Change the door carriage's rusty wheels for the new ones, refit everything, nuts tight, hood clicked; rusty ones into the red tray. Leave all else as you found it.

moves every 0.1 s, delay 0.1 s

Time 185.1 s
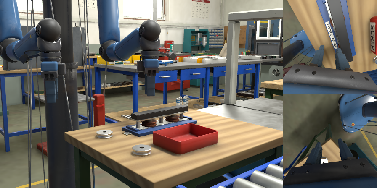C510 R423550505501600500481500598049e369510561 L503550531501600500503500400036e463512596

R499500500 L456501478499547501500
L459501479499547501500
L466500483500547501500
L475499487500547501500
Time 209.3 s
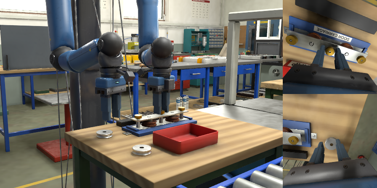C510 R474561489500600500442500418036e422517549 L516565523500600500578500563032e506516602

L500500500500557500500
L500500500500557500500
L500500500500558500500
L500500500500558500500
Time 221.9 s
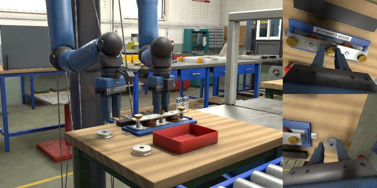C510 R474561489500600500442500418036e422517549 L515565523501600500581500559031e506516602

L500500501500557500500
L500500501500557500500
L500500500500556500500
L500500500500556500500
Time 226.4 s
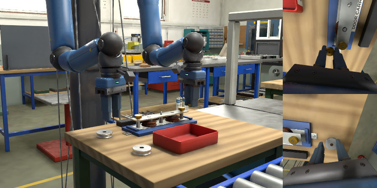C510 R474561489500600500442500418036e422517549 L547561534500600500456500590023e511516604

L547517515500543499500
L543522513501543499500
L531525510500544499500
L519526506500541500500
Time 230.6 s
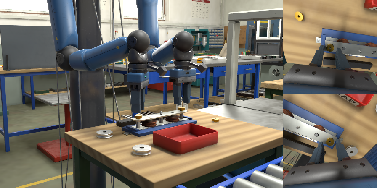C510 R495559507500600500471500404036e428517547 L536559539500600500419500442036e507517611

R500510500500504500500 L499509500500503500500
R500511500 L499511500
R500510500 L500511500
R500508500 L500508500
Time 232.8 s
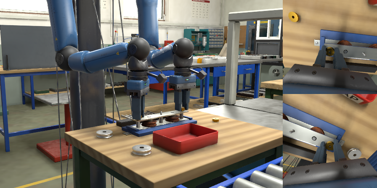C510 R495566507500600500473500404024e427517548 L536565539500600500420500440025e507517612

R500499501500442500500 L500499500500442500500
R500499501500442500500 L500499500500442500500
R500499500500442500500 L500499500500442500500
R500499500500442500500 L500499500500441500500
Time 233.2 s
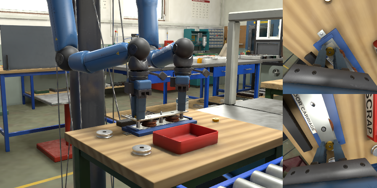C510 R495565507500600500557500418024e427517548 L536565539499600500495500400025e507517612

R500499500500442500500 L500499499500442500500
R501499500501442500500 L500499499500442500500
R501499500501442500500 L500499499500441500500
R501499500500442500500 L500499499500442500500
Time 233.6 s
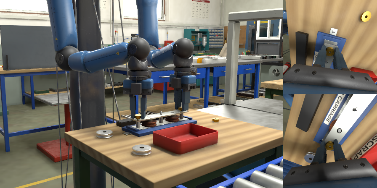C510 R495565507500600500600500492024e427517548 L536565539500600500575500434025e507517612

R501499500500441500500 L500499499500442500500
R501499500500441500500 L500499499500441500500
R501499500500442500500 L500499499500442500500
R501499500501442500500 L500499499500442500500
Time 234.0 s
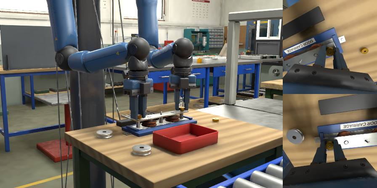C510 R495565507500600500568500573024e427517548 L536565539500600500598500518025e507517613

R501499500501441500500 L500499499500442500500
R501499500501441499500 L500499499500442500500
R501499501501442499500 L500499499500442500500
R501499501500442500500 L500499499500441500500
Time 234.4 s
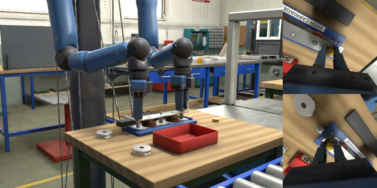C510 R495565507500600500485500599024e427517548 L536565539500600500548500588025e507517613

R501499501500442500500 L500499499500441500500
R501499501501442500500 L500499500500442500500
R501499501501441500500 L500499500500442500500
R501499501501441500500 L500499500500442501500
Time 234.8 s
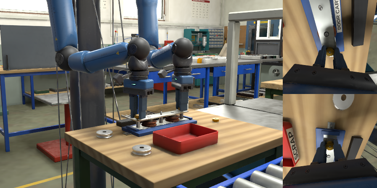C510 R495565507500600500414500550024e427517548 L536565539501600500461500592025e507517612

R501499501500442500500 L500499500500442501500
R501499501500442499500 L500499500500442500500
R501499501501441500500 L500499500500441500500
R501499501501446500510 L500499500500445500510
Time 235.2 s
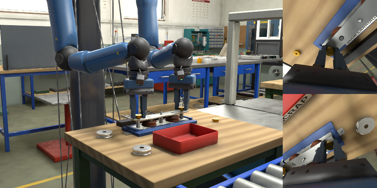C510 R495565507500600500407500464024e427517548 L536565539500600500404500527025e507517612

R501499501500467499507 L500499500500467500507
R501499501500488499500 L500499500500489500500
hold
hold
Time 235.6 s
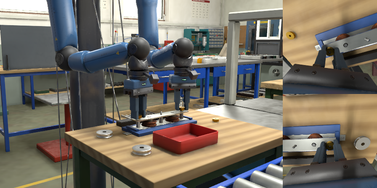C510 R495565507500600500430500429029e427517548 L536565539500600500401500486025e507517612

hold
hold
hold
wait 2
R499499500500525500500 L500500500500524500500
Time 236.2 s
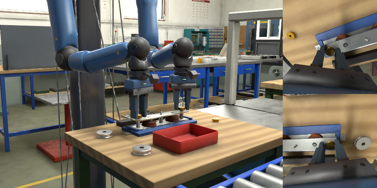C510 R495565507500600500429500429031e427517548 L536565539500600500401500487032e507517612

R499499500500549500500 L500500500500549500500
R500500500500556500500 L500499500500557500500
R500500500500557500500 L500499500500557500500
R500500500500558500500 L500500500500557500500
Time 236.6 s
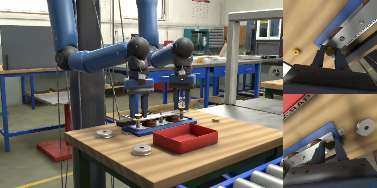C510 R495565507500600500402500480031e427517548 L536565539500600500410500544032e507517612

R500500500500558500500 L500500500500557500500
R500500501500557501500 L500500501500557500500
R500499501500557501500 L500500501500557500500
R500499500500557500500 L500500500500558500500
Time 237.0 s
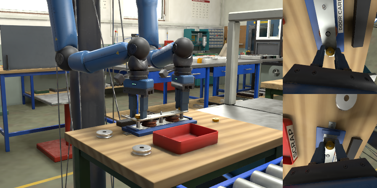C510 R495565507500600500423500564031e427517548 L536565539500600500476500597032e507517612

R500500499500557500500 L500499500500558500500
R500500500500557500500 L499499500500557500500
R500499500500558500500 L499500500500557500500
R500499500500557500500 L500500500500557500500
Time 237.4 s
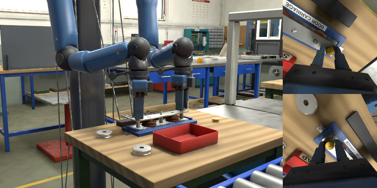C510 R495565507500600500500500600031e427517548 L536565539500600500561500580032e507517612

R500500500500557500500 L500500500500557500500
R500500500500557500500 L500500500500557500500
R499500500500558500500 L500500500500558500500
R499500500500558500500 L500499500500558499500
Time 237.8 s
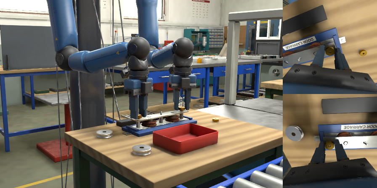C510 R495565507500600500577500564031e427517548 L536565539500600500600500504032e507517612

R500500500500557500500 L500499500500557499500
R500500500500557500500 L500500500500557500500
R500499501500557501500 L500500500500557500500
R500499501500557501500 L500500500500557500500
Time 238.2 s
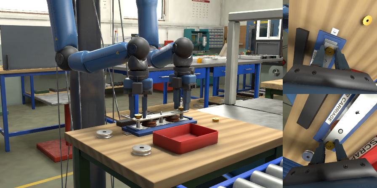C510 R495565507500600500598500480031e427517548 L536565539500600500566500425032e507517612

R500500500499557500500 L500500500500558500500
R500500500499557500500 L500500500500557500500
R500500500500558500500 L500499501500557500500
R499500500500558500500 L500499501500558500500
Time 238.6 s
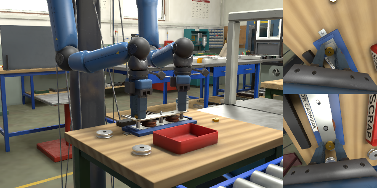C510 R495565507500600500548500412031e427517548 L536565539500600500485500401032e507517612

R499499500500554500482 L500500500500554500481
R500499500500536500500 L500500500500536500500
R500500500500516500500 L500500500500516500500
L500500500500505500500
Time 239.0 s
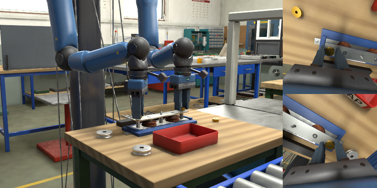C510 R495565507500600500475500403031e427517548 L536565539500600500422500438032e507517612

R500500500500497500500 L499500500500497500500
R500500500500475500500 L500499500500475500500
R500500500500453500500 L500499500500453500500
R500500500500444500500 L499499500500443500500
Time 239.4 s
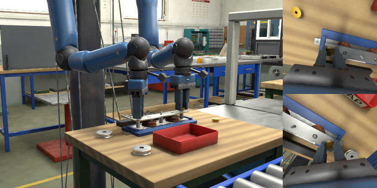C510 R495565507500600500487500401023e427517548 L536565539500600500430500429023e507517612

R500500500500442499500 L499499500500442500500
R500500500500441499500 L499499500500442500500
R500500500500442500500 L499499500500442500500
R500500501500442500500 L499499499500442500500
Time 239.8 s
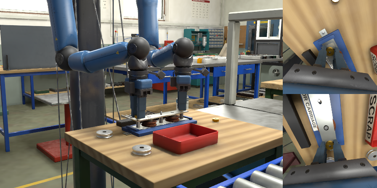C510 R495565507500600500568500427023e427517548 L536565539500600500510500401023e507517612

R500500501500441500500 L499499499500441500500
R500500501501441500500 L499499499500441500500
R500500501501442500500 L500499499500442500500
R500500501500442500500 L500499499500442500500
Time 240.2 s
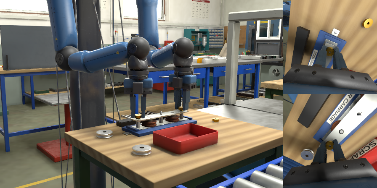C510 R495565507500600500600500508023e427517548 L536565539500600500584500446023e507517612

R500500501500442500500 L500499499500442500500
R499500501501442500500 L500499499500442500500
R499500501501442500500 L500499499500442500500
R499500501500441500500 L500499499500442500500
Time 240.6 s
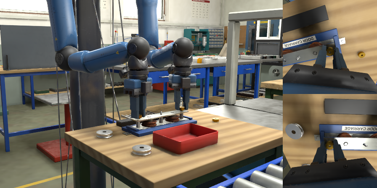C510 R495565507500600500557500582023e427517548 L536565539500600500595500532023e507517612

R499500500500441500500 L500499499500442500500
R499500500500442500500 L500499499500441500500
R499500500500442501500 L501499499500441500500
R499500500500442501500 L501499499500442500500
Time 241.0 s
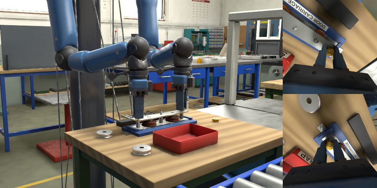C510 R495565507501600500471500596023e427517548 L536565539500600500534500594023e507517612

R499500500500442500500 L501499500500442500500
R499499500500442500500 L501499500500442500500
R499499500500442500500 L501499500500442500500
R500499500500441500500 L500499500500441500500
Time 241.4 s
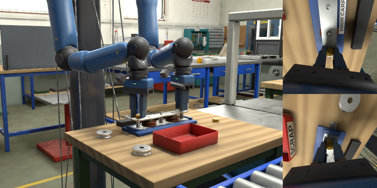C510 R495565507500600500407500537023e427517548 L536565539500600500448500586023e507517612

R500499500500442500500 L500499500500441500500
R500499500500442500500 L500499500500442500500
R500499500500445500510 L500499500500446500510
R500499500500467500508 L500499500500467500508
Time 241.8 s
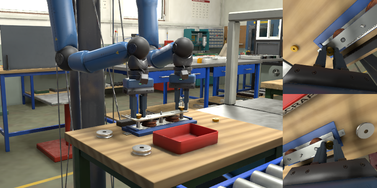C510 R495565507500600500413500450023e427517548 L536565539500600500401500513023e507517612

R500499500500489500500 L500499500500489500500
L500499500500498500500
hold
hold
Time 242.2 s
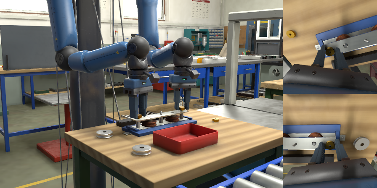C510 R495564507500600500432500427033e427517548 L536565539500600500402500483031e507517612

hold
hold
R500500500500525500500 L500500500500525500500
R500500500500549500500 L500500500500550500500
R500500500500557500500 L500500501500557500500
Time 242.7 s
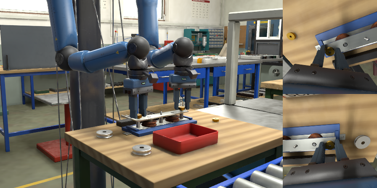C510 R495565507500600500421500439031e427517548 L536565539500600500400500498031e507517612

R499500500500558501500 L500500501500557500500
R499500501500558501500 L500500500500558500500
R500500501500557500500 L500500500500558500500
R500500500500557500500 L499500500500557500500
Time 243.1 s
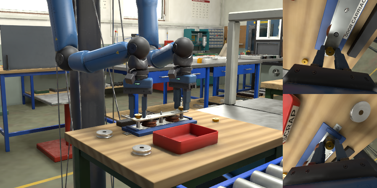C510 R495565507500600500402500522031e427517548 L536565539500600500435500576031e507517612

R500500500500558500500 L499500500500557500500
R500500500500558500500 L500499500500558500500
R500500500500558500500 L500499500500558500500
R500500500500558500500 L500500500500558500500
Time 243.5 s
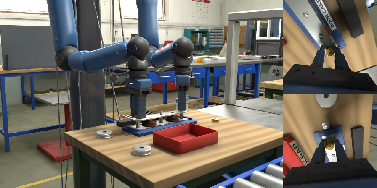C510 R495565507500600500455500589031e427517548 L536565539500600500518500598031e507517612

R500500500500557501500 L500500500500558500500
R500499500500557501500 L500500500500558500500
R500499500500558500500 L500500500500557500500
R500500500500558500500 L500500500500557500500
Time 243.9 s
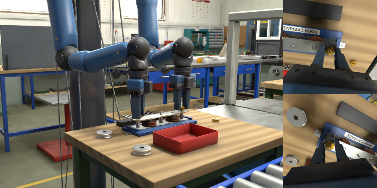C510 R495565507500600500541500591031e427517548 L536565539500600500588500547031e507517612

R500500500500558500500 L500500500500558499500
R500500500499557500500 L500500500500558499500
R500500500500558500500 L500500500500558500500
R500500501500558500500 L500500500500558500500
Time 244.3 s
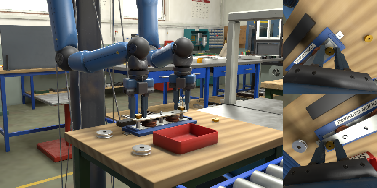C510 R495565507500600500597500525031e427517548 L536565539500600500592500462031e507517612

R500500500500558500500 L500500501500557500500
R500500500500557500500 L500499501500557500500
R500500500500558500500 L500499500500558500500
R500500500500558500500 L500500500500558500500
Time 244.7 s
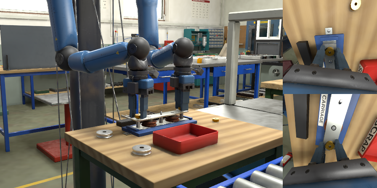C510 R495565507500600500581500441031e427517548 L536565539500600500529500404031e507517612

R500499500500557500500 L499500500500558500500
R500499500500557500500 L500500500500558500500
R500500500500554500482 L500500500500554500482
R500500500500536500500 L500500500500535500500
